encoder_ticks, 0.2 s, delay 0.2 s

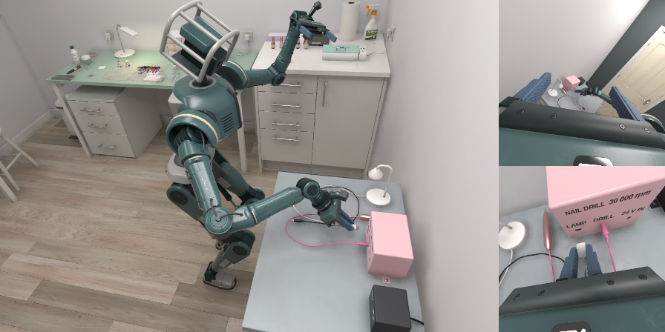R joints 47 53 -51 100 -144 62 44, 603 -304 66, 71 -2 -71, -1 -100 1, 16. L joints 57 51 7 103 -71 78 5, 445 275 487, 52 -85 -7, -80 -51 32, 110. Torso joints 339. Base. Camera 489 -1061 962, -21 73 -65, 97 22 -7
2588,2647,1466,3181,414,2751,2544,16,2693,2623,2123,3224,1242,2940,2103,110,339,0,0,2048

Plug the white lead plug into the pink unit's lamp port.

2588,2624,1459,3136,405,2725,2530,0,2693,2623,2123,3224,1242,2940,2103,110,339,0,0,2048
